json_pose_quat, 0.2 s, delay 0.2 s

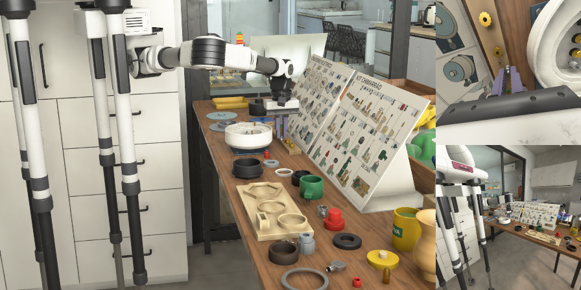R 637 -211 34, 0 0 -100, -95 31 0, 11. Base. Camera -273 -1662 527, 40 87 -29, 90 -43 -3
{"arm": {"position": [0.637, -0.211, 0.034], "rotation": [0.001, -0.589, 0.808, -0.001], "gripper": 0.011}, "base": [0.000, 0.000, 0.000]}

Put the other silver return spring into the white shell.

{"arm": {"position": [0.633, -0.212, 0.082], "gripper": 0.008}}
